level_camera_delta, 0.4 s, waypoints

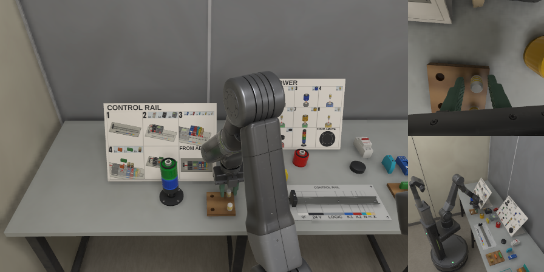R 92 885 742, 0 100 0, 99 0 17, 36. Base. Camera 918, 0 64 77, 100 0 0

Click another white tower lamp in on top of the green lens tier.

R500501500500500500475
